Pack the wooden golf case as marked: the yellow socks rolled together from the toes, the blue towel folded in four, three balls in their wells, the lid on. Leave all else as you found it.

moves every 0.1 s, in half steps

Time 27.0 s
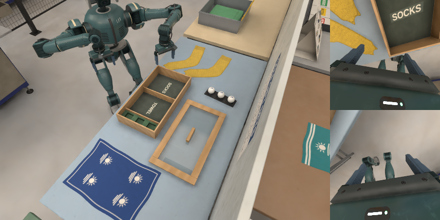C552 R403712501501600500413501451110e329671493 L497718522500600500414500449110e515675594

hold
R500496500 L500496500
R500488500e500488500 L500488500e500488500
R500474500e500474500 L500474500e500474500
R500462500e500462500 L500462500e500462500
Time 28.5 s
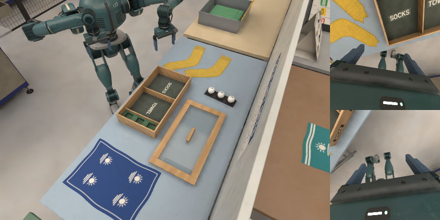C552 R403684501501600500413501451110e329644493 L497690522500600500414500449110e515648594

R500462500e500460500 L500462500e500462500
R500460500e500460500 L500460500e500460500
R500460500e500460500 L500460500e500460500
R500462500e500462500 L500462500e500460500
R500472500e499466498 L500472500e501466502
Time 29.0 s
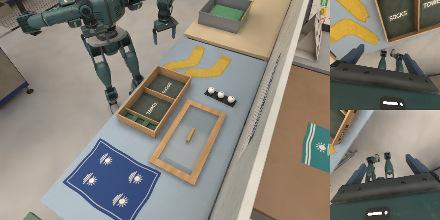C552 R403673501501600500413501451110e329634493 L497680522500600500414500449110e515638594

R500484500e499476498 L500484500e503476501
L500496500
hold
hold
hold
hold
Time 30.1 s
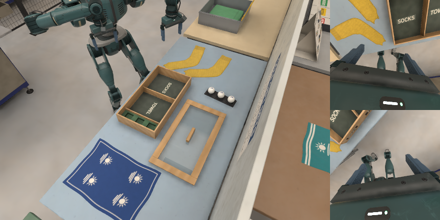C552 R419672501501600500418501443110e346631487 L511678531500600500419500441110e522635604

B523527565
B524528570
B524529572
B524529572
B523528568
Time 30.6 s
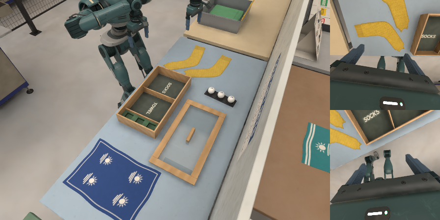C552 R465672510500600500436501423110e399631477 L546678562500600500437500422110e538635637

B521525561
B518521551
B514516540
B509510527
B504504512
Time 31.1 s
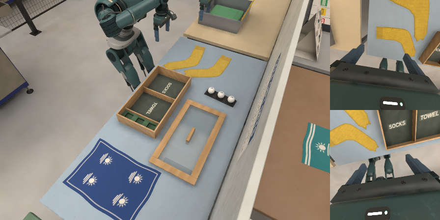C552 R494672523500600500450500413110e435631479 L565679589500600500452500412110e543635661

hold
hold
hold
hold
hold
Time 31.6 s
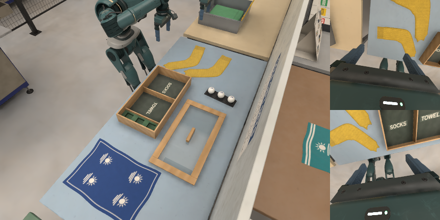C552 R494672523501600500451500413110e435631479 L565678589500600500452500412110e543635661

hold
R500500500500500500496 L510512494499500498496
R500500500500500500485 L524526489498502497485
L541546479496502493500
R500500500500500500486 L555560471494504490486
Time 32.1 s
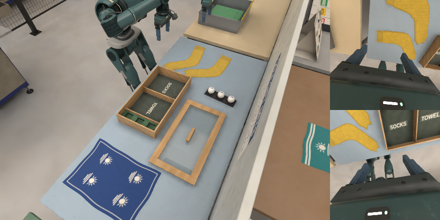C552 R494672523501600500451501413095e435631479 L570684587503600498451500413095e544637659

L565570468491504489500
R500500500500500500487 L568572466490504487487
L568572466492504486500e505530469
R500500500500500500487 L566570467492504486487
L568572466492504486500
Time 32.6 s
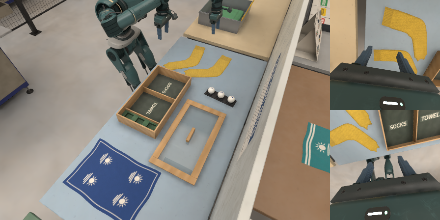C552 R494672523501600500451500413064e435631479 L587703578514599492448500415065e546646650

R500500500500500500486 L568572466490504487486
L567570464490504487500
R500500500500500500488 L567568464492504486488
L564566466492504486500
R500500500500500500496 L559560471493504488496
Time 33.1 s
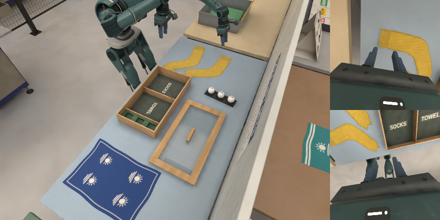C552 R494672523501600500451500413041e435631479 L605723569524596484445500417041e546659636

L544544477495502491500
L528526484496502493500
L512510493
hold
hold
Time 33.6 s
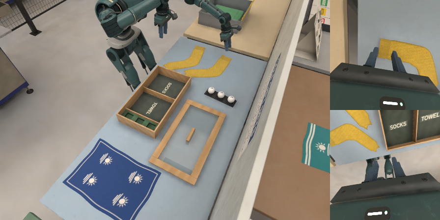C552 R494672523501600500451500413038e435631479 L612730566528594481443500418038e543665628

hold
hold
R500502504503502501500
R502504512507504501500
R505504520512504500500
R504506528516508500500e504498502
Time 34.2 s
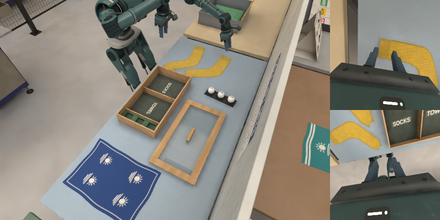C552 R495673527500600507448506415038e436632479 L612730566528594481443500418038e543665628

R505508536520512503500e501496502
R507506544524514502500e503500501
R509504552529518502500e504504500
R510504559533522506500e503506498
R512500565539524508500e504506500
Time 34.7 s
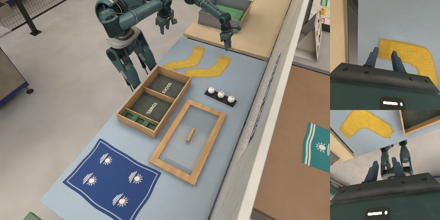C552 R497674540500595532434524429038e437632479 L612730566528594481443500418038e543664628

R516492569542530508500e504506500
R520486571545536514500e507506501
R524480571548538516500e507508501
R532474569550542520500e506510499
R539466565554548527500e506510499
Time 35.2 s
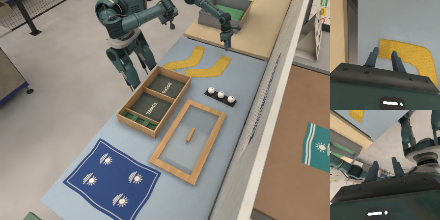C552 R504669559506572569411535471038e439633479 L612730566528594481443500418038e543665628

R549460557556554530500e507510501
R561458546558558534500e507510501
R573460532559562540500e509512500
R582464515561566546500e510510501
R590470500561568550500e511508503
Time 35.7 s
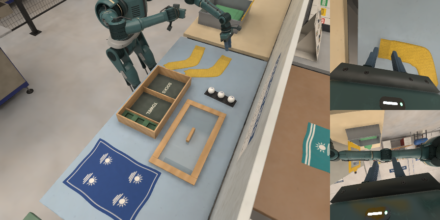C552 R523658568534533588407496537038e441636480 L612730566528594481443500418038e543664628

R595480485558568554500e514508504
R599494471558570557500e516508504
R597510461560574560500e521504509
R591526450561574562500
R583542439561576562500
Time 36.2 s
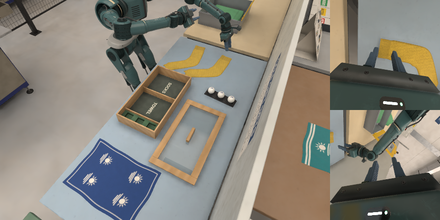C552 R549660558574519564467427559038e446637482 L612730566528594481443500418038e543665628

R571558430560578560500
R556574420556580558500e523500512
R537586412556584558500e524498514
R520592410558588554500e524500514
R503592420563590549500e527504515
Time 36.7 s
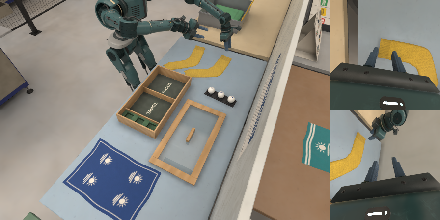C552 R560682536589542514542410503038e453638485 L612730566528594481443500418038e543665628

R496576440569588544500e527508515
R495556466574580534500e527514515
R499540489576572524500e527518515
R501526506577568518500e524518514
R501520518576566516500e525518516
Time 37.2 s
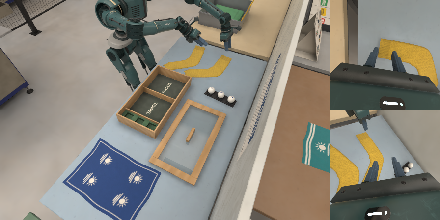C552 R559695531576565494534453419038e460642489 L612730566528594481443500418038e543665628

R502518524576564516500e525522516
R500518525572564517500e521524513
R495520524567564517500e519524512
R490522519562564520500e516518512
R486526512555562524500
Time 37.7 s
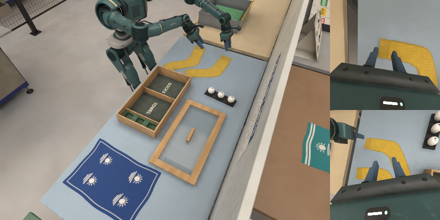C552 R558701537561580499479515403038e465647492 L612730566528594481443500418038e543665628

R482528501549564525500
R475534493542564529500e508516507
R469536486534562531500e508510507
R466536480527560531500e505510504
R464534477520558530500e505508504
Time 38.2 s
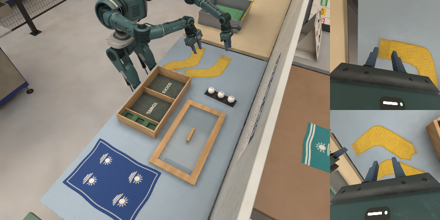C552 R550710534536593500424529441038e467652494 L612730566528594481443500418038e543664628

R461532476515556531500e502506503
R462526478511550528500e505504504
R463524480509546527500e502504503
R467518482507540524500e501502502 L502498499
R469514486505536520500e500506500
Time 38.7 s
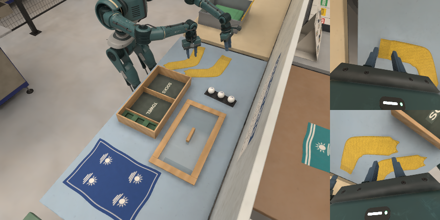C552 R541716528511599499402511482038e468653495 L612730566528594481443500418038e543665628

R472510488504530519500e498500501
R478508490503524514500
R485506495501516511500
R490504494499512507500
R495502499500506504500
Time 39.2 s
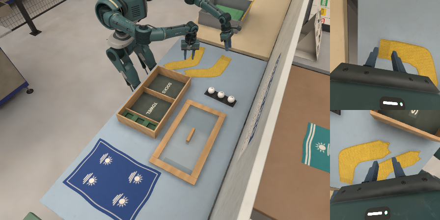C552 R536718526500600500400500500038e468654495 L612730566528594481443500418038e543665628

hold
R500500500
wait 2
R499524498 L500514500497500499500
R499552498 L501530502495500496500
R497580499 L503548501493498492500e501518513
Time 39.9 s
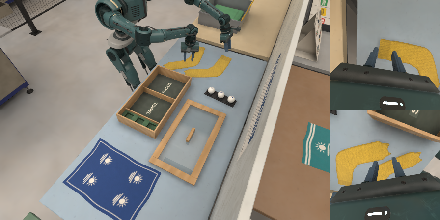C552 R536724526500600500400500500038e469657495 L612733566530593479443500418038e543666629

R497594499499502498500 L503556501493498492500
R497596499 L503556501493500492500
R497584499 L502550499495500491500
R500560500e503526510 L503538501497500495500
R500540500 L500528500
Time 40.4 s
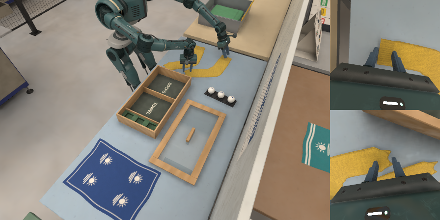C552 R535746526500600500400500501038e470668498 L612746566536590475444500417038e542673630

R502528499 L500524500
R500526500 L499522498
R500518500 L499514498
R497514499
R497514499501500502500
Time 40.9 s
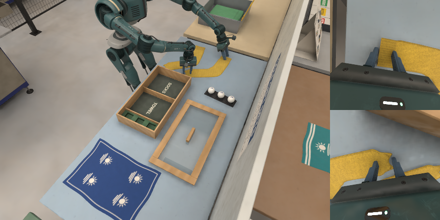C552 R535750526502600499400502501038e470670499 L612750566536590475444499417038e540676628

hold
R497514499502500503491 L500506500500500500491
R502512499 L498506497
R504512500500500504485 L496506493503500501482
R504510500 L496506493503500501500
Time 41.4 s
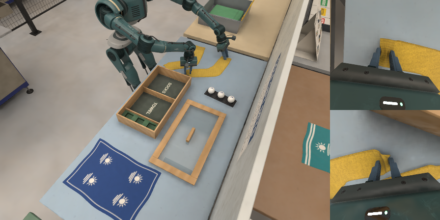C552 R537750526502600500400502501020e470670499 L612750565536590474444499417021e541676628

R504510500499500503490 L496508493502500499490
R507508501 L492508491500500500500
R507508501499500503497 L494508494501500502497
L495508496
R502508499 L497508499501500502503
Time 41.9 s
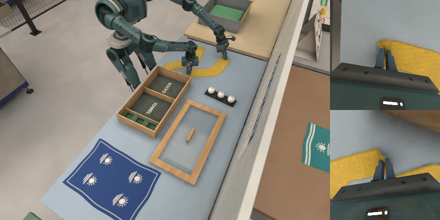C552 R539750526501600499400501501007e472671501 L611750563536590475444499417007e540676627

R500508500501500502500
R500508500501500502495 L499508498501500502495
L499508498502500499495
L498508501502500499500
hold
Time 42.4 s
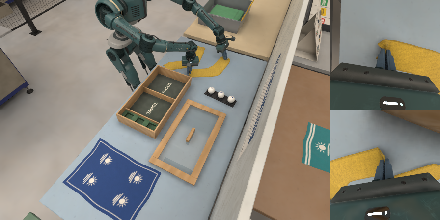C552 R539750526501600500400501501003e472671501 L611750563537589475444500417004e540676627

hold
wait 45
R497504499 L498506501
R499486498 L498488501
R501464497 L498466501501500502500
R500438500 L497442502e518458524
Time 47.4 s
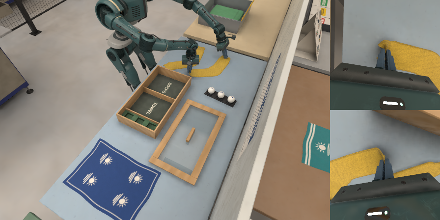C552 R539745525501600500400501501003e472669500 L610745563536590475444500417004e542674629

R497426502 L492428502
R487424498e487454477 L482428505
R476432498500498500500e480456472 L469436511501498502500
R467448498500492500500 L454450520501492502500
R462462498501486502500 L443460525500486500500
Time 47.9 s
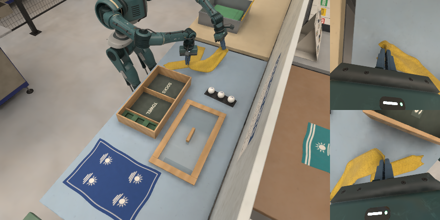C552 R533727525501600500400501497003e467658494 L602728566538590477447500415004e546661641

R461474499501484502500 L434474530501484502500
R458480499498486501500 L431484532501484502500
R453486499498486501500 L429488533501486502500e502476545
R453488499500486500500 L431490532501486502500
R461490499501488502500 L443492525500488500500
